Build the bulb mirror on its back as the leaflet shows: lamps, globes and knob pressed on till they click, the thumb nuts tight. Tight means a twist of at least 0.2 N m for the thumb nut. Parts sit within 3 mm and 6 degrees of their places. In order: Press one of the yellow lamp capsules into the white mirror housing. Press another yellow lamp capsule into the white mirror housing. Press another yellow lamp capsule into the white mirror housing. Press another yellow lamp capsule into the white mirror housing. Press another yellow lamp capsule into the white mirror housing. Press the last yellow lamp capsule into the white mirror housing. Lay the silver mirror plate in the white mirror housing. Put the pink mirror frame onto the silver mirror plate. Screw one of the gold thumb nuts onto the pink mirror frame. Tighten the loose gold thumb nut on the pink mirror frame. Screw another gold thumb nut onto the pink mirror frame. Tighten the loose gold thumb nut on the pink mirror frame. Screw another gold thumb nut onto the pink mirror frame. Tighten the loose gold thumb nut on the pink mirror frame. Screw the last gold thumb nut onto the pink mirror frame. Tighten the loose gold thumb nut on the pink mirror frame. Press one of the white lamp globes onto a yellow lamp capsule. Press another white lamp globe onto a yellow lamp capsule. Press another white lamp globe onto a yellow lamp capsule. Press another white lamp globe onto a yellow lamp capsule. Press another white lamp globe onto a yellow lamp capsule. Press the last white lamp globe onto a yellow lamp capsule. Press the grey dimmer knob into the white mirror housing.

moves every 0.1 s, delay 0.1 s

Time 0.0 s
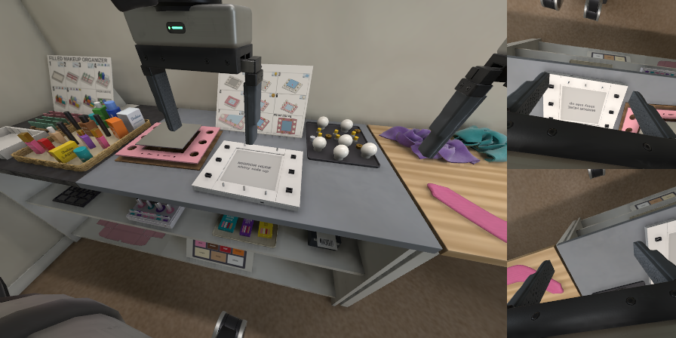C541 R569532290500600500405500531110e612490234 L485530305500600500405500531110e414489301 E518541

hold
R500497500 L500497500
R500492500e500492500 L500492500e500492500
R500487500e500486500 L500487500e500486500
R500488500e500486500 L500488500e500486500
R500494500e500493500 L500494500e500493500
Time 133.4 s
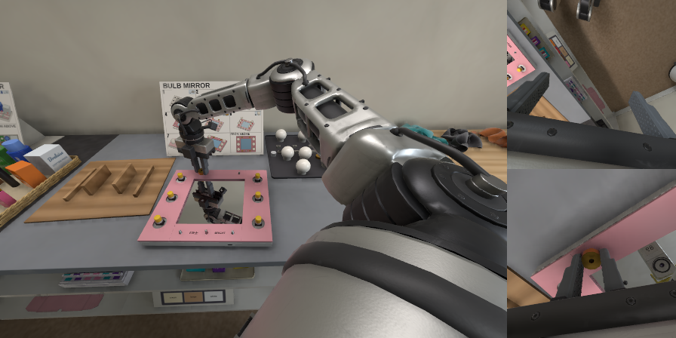C539 R455597366500600500593500464024e521522345 L419510236500600500432500427110e402487174 E452539

R500499500500502500513
hold
hold
hold
hold
hold
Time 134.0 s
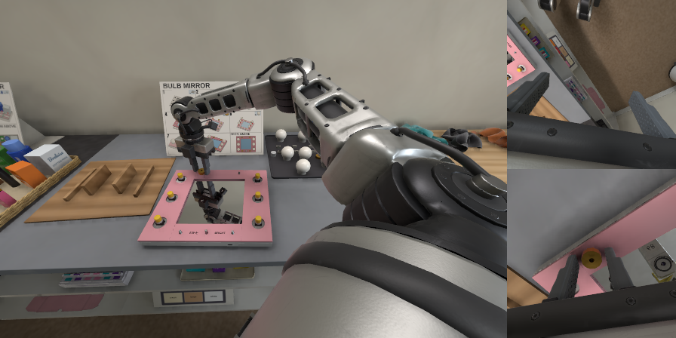C539 R455597366500600500593500463037e521522345 L419510236500600500432500427110e402487174 E452539

hold
hold
R500502500
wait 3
R500490500
R502481501500498500500
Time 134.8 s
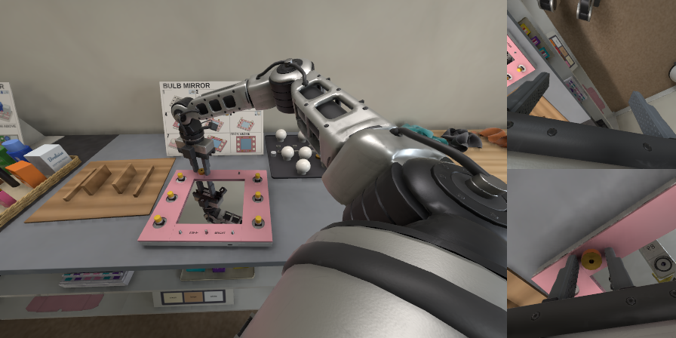C539 R455597366500600500593500463037e521522345 L419510236500600500432500427110e402487174 E452539

R513475505500491500500
R527476511500483500500
R538484517500475500500
R545494520500470500500
R548499522500468499500
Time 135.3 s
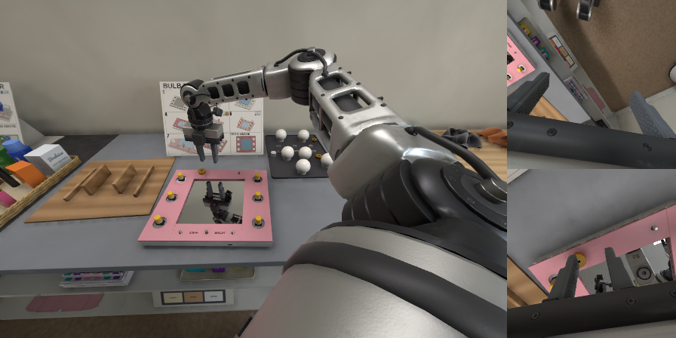C539 R467587371500600500600500491037e536519346 L419510236500600500432500427110e402488174 E452539

R549500522500468499500
R549500521500468500500
R549500521499468500500
R549500522500468500500e531504494
R548500522500468500500
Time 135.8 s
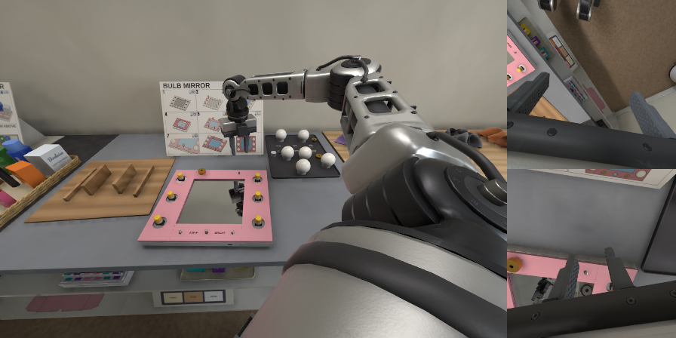C539 R496587384500600500585500553037e555522343 L419510236500600500432500427110e402487174 E452539

R548500522500468500500
R548500522500467499500
R548500521500467499500
R548500521500468500500
R549500521500468500500
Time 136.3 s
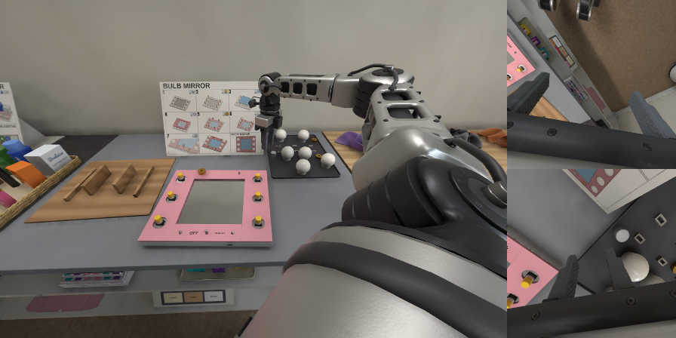C539 R522587395500600500541500591037e567526339 L419510236500600500432500427110e402488174 E452539

R549500522500468500500
R549500522500467500500
R548500522500467500500
R547500521500468500500
R544500520501470500500
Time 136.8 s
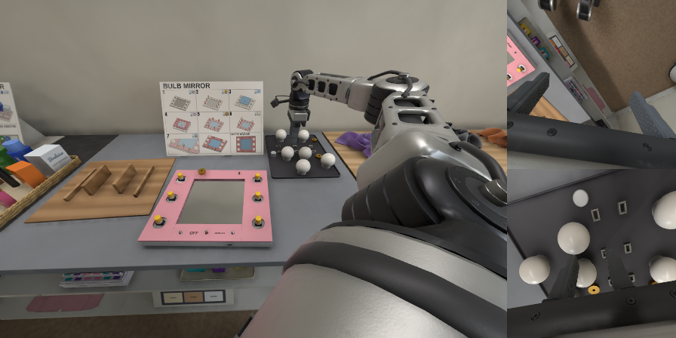C539 R546587405500600499489501599037e570528338 L419510236500600500432500427110e402488174 E452539

R534500515501477499500
R522500510501484499500
R510500505
R503500502500497500500
R500500501
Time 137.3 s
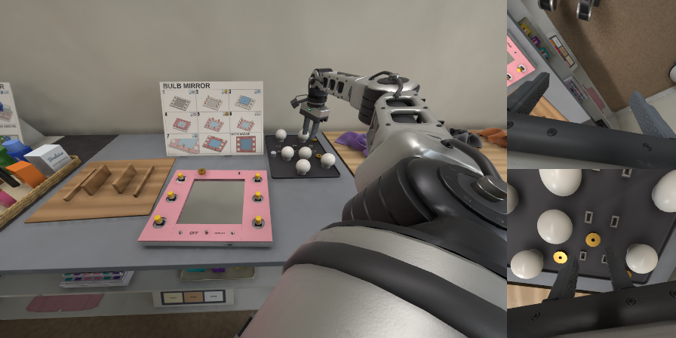C539 R559587411500600500459500591037e567528339 L419510236500600500432500427110e402488174 E452539

hold
hold
R499510500
R498520500
R498532501e494506503
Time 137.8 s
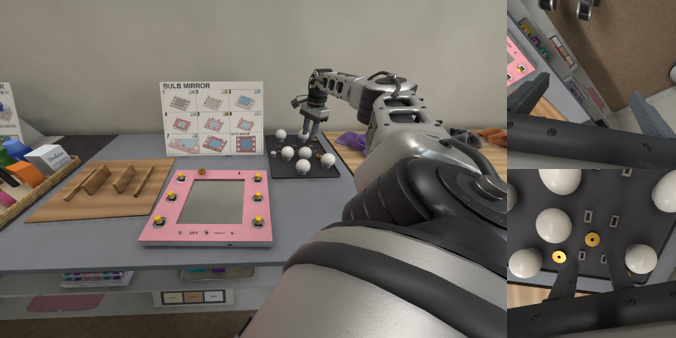C539 R559589411500600500459500591037e567530340 L419510236500600500432500427110e402488174 E452539

R498537501e493508504
R499532500e494509503
R500522500e495508503
R499511501
hold
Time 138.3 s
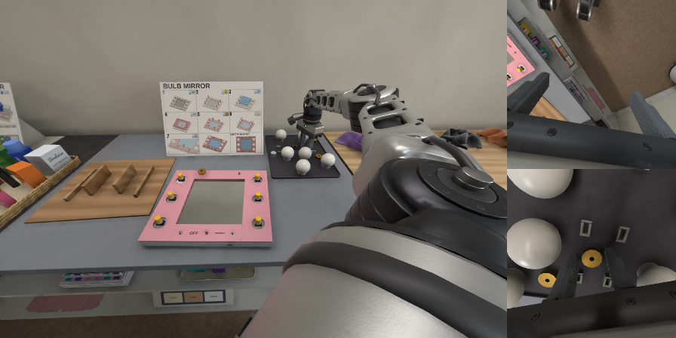C539 R558604411500600500459500591037e563533341 L419510236500600500432500427110e402488174 E452539

hold
R500499500500501500463
hold
hold
hold
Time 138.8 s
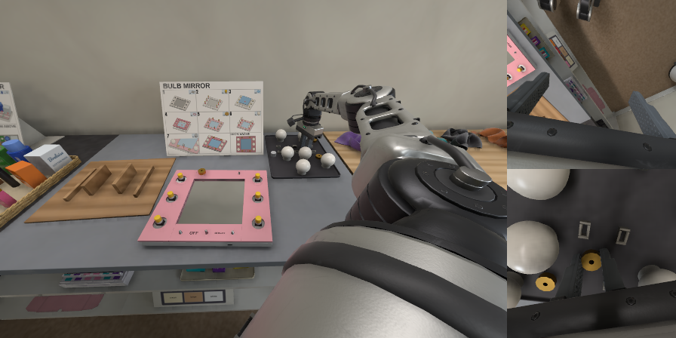C539 R558605411500600500460500592024e563533341 L419510236500600500432500427110e402488174 E452539

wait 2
R500490500
R499478499500499500500
R495466495500496500500
R489460488500491500500
R479466478500484500500
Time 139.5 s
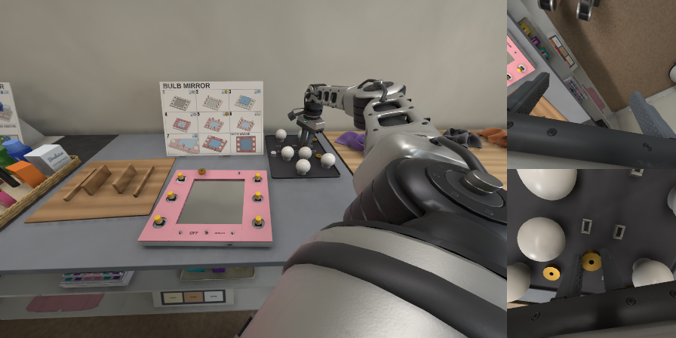C539 R556592409500600500454500589024e569529339 L419510236500600500432500427110e402488174 E452539

R470478469500477500500
R464491464499472500500
R461498461499470500500
R460501460499469500500
R460501460499469500500
